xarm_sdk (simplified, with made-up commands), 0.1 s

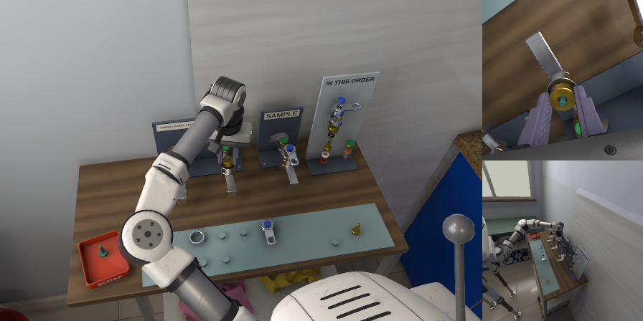R 768 -60 114, 1 0 -100, 44 90 0, 27. Base. Camera 115 164 924, 60 -24 -76, -34 -94 3
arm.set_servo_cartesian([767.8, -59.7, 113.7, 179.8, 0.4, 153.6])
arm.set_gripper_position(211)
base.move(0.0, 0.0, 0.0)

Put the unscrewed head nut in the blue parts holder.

arm.set_servo_cartesian([766.9, -59.6, 115.7, 180.4, 0.0, 181.1])
arm.set_gripper_position(0)
